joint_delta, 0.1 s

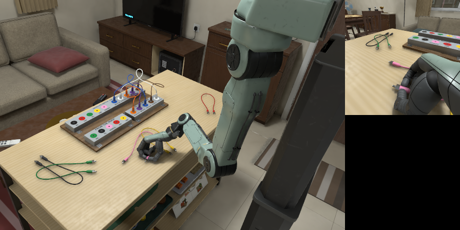R joints 38 -2 86 50 -83 -46, 453 -52 -2, -10 54 -84, 97 23 3, 0, tips 24 42 128, 25 67 130, 8 53 85, -14 48 76. Torso joints 744. Base. Camera -118 680 931, 43 -69 -58, -81 -58 9

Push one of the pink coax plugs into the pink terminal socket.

R502498513501487514500t500510496i502491495m500500497r501500497 B500500500
